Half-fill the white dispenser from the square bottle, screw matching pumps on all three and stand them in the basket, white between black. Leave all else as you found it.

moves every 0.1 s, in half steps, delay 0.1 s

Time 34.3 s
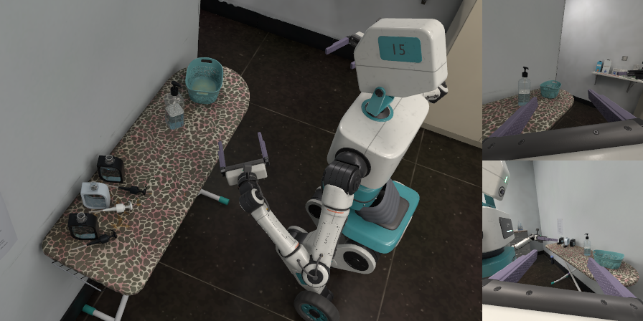C551 R631814632420507440443520579128e731831616 L537832535487507599595472515128e601859427

hold
R500496500 L500496500
R500486500e500486500 L500486500e500486500
R500472500e500472500 L500472500e502472499
R500462500e500462500 L500462500e500462500
R500454500e501458502 L500454500e496458499
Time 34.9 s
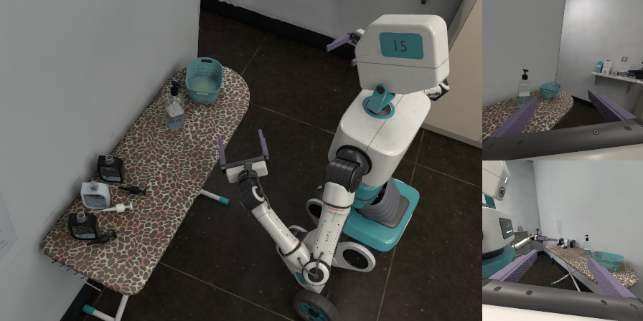C551 R631810632420507440443520579128e731828616 L537827535487507599595472515128e600855427

R500450500e499458503 L500450500e495456498
R500456500e500460500 L500456500e497458499
R500462500e500460500 L500460500e500460500
R500462500e500460500 L500462500e501462502
R500460500e500460500 L500460500e501462502
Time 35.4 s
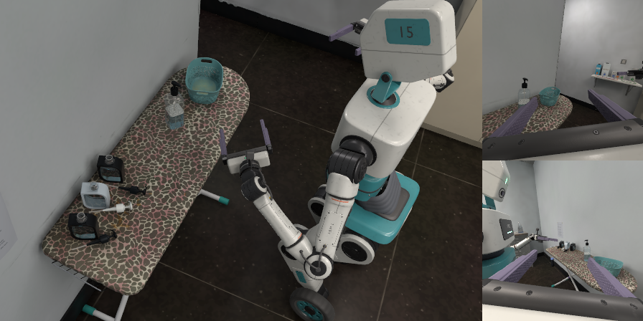C551 R631797632420507440443520579128e730816617 L537815535487507599595472515128e599844427

R500460500e500460500 L500460500e500460500
R500462500e500462500 L500462500e502460499
R500462500e500462500 L500462500e500460500
R500460500e500460500 L500460500e500462500
R500462500e500462500 L500462500e501462502
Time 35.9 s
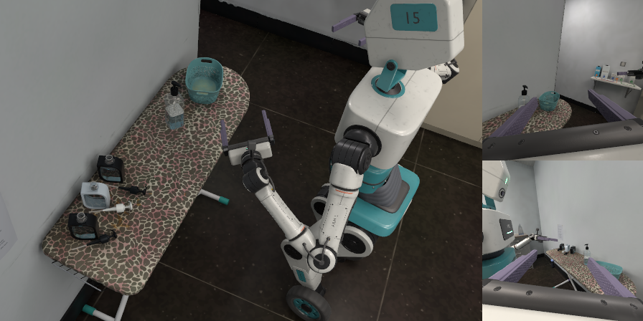C551 R631786632420507440443520579128e730805617 L537804535487507599595472515128e599833427

R500464500e499462498 L500464500e503462501
R500468500e501462497 L500468500e505462502
R500476500e501466496 L500476500e508468504
Le505482502
hold
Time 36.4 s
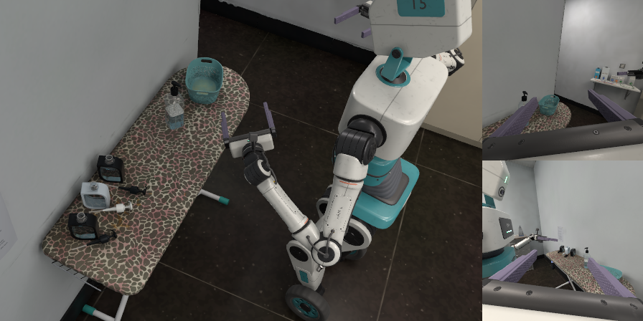C551 R631777632420507440443520579128e731795616 L537795535487507599595472515128e600822427

hold
hold
hold
hold
B500500504
B500500512
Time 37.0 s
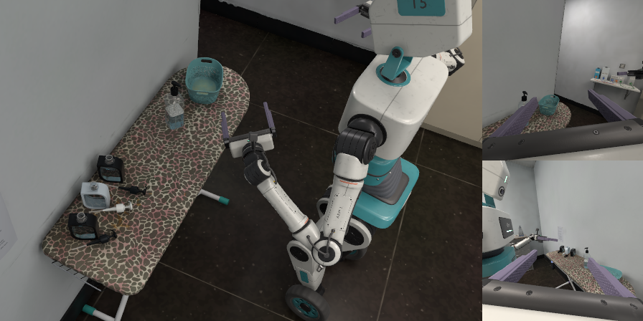C551 R631778632420507440443520579128e731794616 L537795535487507599595472515128e601822427

B500500521
L499500498 B500500529
R499500498 B500500537
B500500545
B500500553
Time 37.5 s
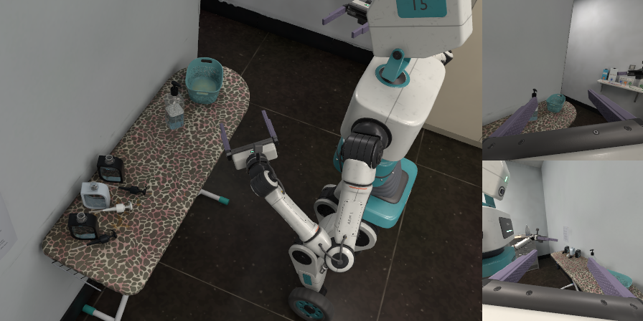C551 R619778629427507432434520573128e721794623 L536795522476507597593472525128e609822423

R498498501 B500500559
L499500498 B500500565
B500500569
R499500498 B500500573
B500500576
